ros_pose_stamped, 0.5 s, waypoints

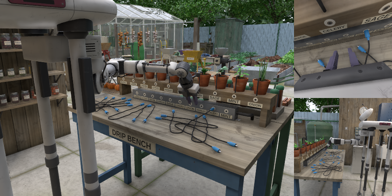R 805 -147 83, 50 0 -87, 1 -100 1, 31. Base. Camera -272 -782 438, 71 65 -26, 67 -74 -1
pose: {position: {x: 0.8047, y: -0.1466, z: 0.0827}, orientation: {x: 0.966, y: 0.006, z: 0.259, w: 0.002}}
gripper: {position: 0.0315}
base: {forward: 0.0000, left: 0.0000, turn_left: 0.000}

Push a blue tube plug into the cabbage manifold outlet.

pose: {position: {x: 0.7706, y: 0.0333, z: 0.0804}, orientation: {x: 0.966, y: 0.009, z: 0.259, w: -0.005}}
base: {forward: 0.0001, left: -0.0001, turn_left: 0.000}
